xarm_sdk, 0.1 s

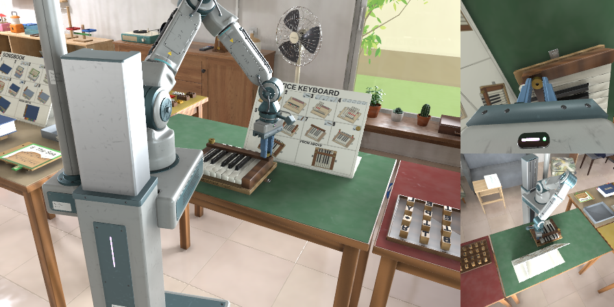R 346 -309 856, 0 1 -100, -87 50 1, 21. Base. Camera -880 -395 1431, 89 16 -43, 18 -98 2
arm.set_servo_cartesian([346.3, -308.8, 855.6, 179.7, 0.3, -119.7])
arm.set_gripper_position(165)
base.move(0.0, 0.0, 0.0)

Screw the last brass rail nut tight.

arm.set_servo_cartesian([346.2, -311.0, 855.5, 179.7, 0.3, -134.7])
arm.set_gripper_position(2)
